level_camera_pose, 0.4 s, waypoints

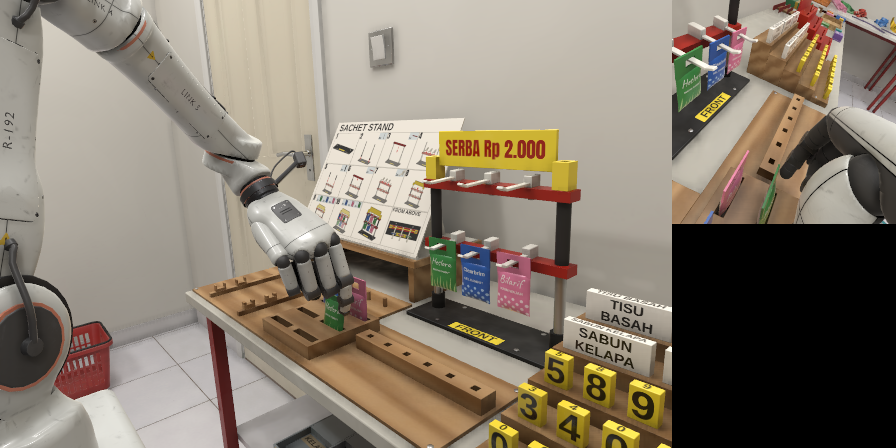R -33 299 762, 19 97 16, 59 2 -81, 39, tips 21 25 177, 22 108 178, 9 62 105, -14 57 94, -30 55 84. Base. Camera 376, -1 22 97, 100 7 0
R492575441519597516559502419039t500500500i500500500m500500500r500500500l500500500 B500500500

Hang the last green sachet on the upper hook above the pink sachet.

R494576442518597517559503419039m499500500r499500500
